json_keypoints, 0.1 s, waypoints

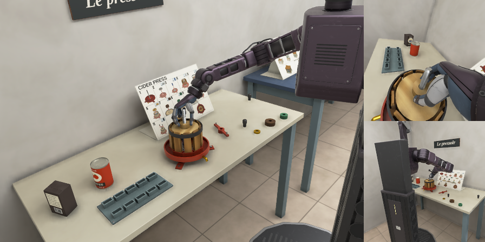R 523 11 140, -22 37 -90, 86 51 0, 34, tips 12 13 105, 20 60 105, 5 59 105, -9 36 47, -18 35 43. Base. Camera 8 852 670, 47 -75 -47, -87 -49 -8
{"arm": {"points": [548.7, -32.7, 248.5, 499.6, -2.5, 139.9, 546.0, 25.2, 140.0], "thumb": [12.2, 12.9, 104.6], "index": [19.8, 59.6, 105.3], "middle": [5.5, 59.5, 105.3], "ring": [-8.6, 35.5, 47.3], "little": [-18.2, 34.6, 42.8]}, "base": [0.0, 0.0, 0.000]}

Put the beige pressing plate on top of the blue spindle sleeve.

{"arm": {"points": [548.9, -32.7, 248.0, 490.8, -7.8, 139.4, 554.8, 30.4, 139.5], "thumb": [12.2, 5.0, 104.6], "index": [19.8, 71.4, 105.3], "middle": [5.5, 74.1, 105.2], "ring": [-8.6, 35.0, 50.3], "little": [-18.2, 34.1, 45.3]}, "base": [0.3, -0.4, 0.000]}
